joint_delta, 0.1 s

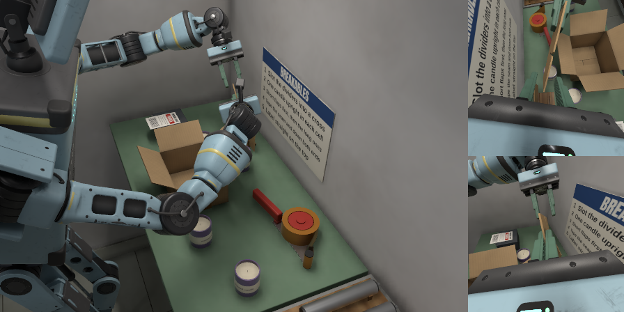R joints 71 -2 -49 68 -90 46 -62, 553 195 1099, 12 97 -23, 97 -7 25, 2. L joints 77 48 -40 74 -79 90 -79, 566 311 1088, 13 -66 -74, -97 8 -24, 35. Torso joints 490. Base. Camera 306 -920 1794, 16 76 -63, 98 -21 1

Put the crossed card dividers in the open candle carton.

R504503498507490507476498 L520505491463489525490500
